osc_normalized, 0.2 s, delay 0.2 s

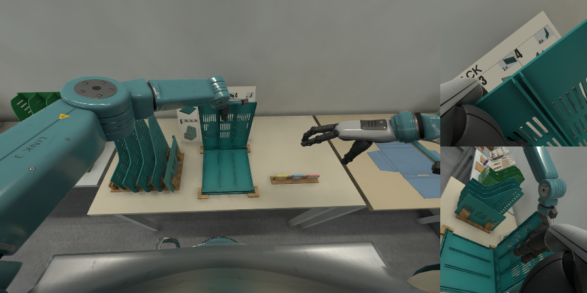R 348 -309 340, 10 15 -98, 48 86 18, 96, tips 15 -12 123, 21 106 124, 4 106 125. L 615 -42 237, -1 -12 -99, -100 -3 2, 0, tips 14 -36 124, 18 -48 124, 5 -49 125. Base. Camera 119 -2 681, 60 -2 -80, -4 -100 0

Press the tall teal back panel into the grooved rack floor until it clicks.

[0.000, 0.000, 0.000, 0.000, 0.000, 0.000, -1.00, 0.000, 0.000, 0.000, 0.000, 0.000, 0.000, 0.000, 0.000, 0.000, 0.000, 0.000, 0.000, 0.000, 0.000, 0.000, 1.00, 0.000, 0.000, 0.000, 0.006, -0.010, 0.006, 0.000, 0.000, 0.000, 0.000, 0.000, 0.000]
